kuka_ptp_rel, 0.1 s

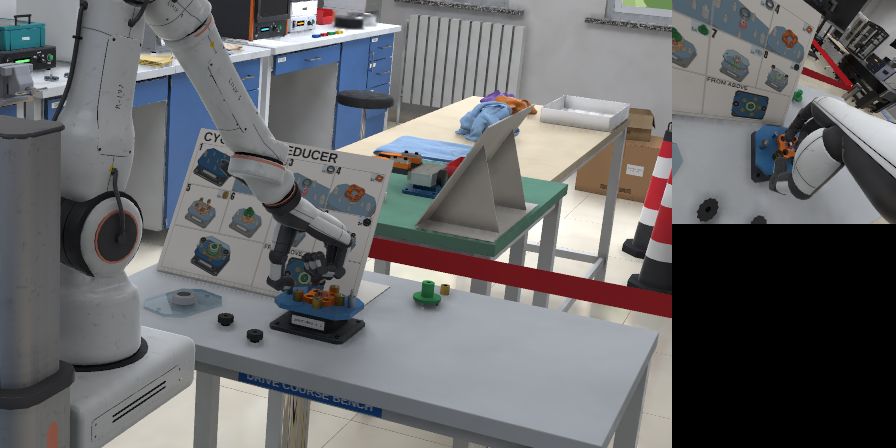R joints 16 2 140 -98 5 110, 526 -123 922, 7 8 -99, 86 -51 2, 19, tips 24 38 155, 24 96 157, 9 62 105, -14 57 94, -30 55 85. Torso joints 536. Base. Camera -1169 -852 1565, 89 36 -27, 39 -92 7

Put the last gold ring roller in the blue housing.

PTP_REL {A1 -0.22, A2 -0.25, A3 -0.89, A4 11.10, A5 1.12, A6 -12.46}
GRIP(19.4)
